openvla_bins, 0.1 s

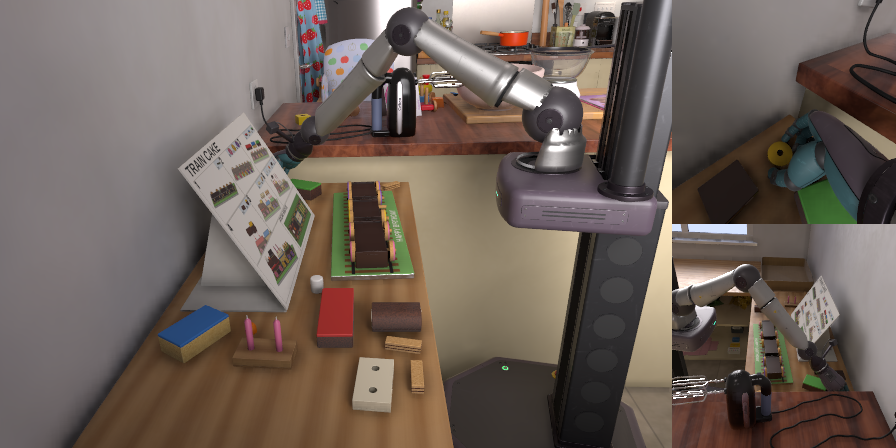R -201 -102 1441, -42 89 16, -43 -35 83, 30, tips 16 14 124, 15 75 125, 6 43 74, -10 41 66, -21 39 59. Base. Camera 494, -4 -91 -40

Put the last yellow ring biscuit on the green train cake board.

128 128 128 128 128 128 64 128 128 128 128 127 128 128 128 128 128 128 128 128 128 128 128 128 128
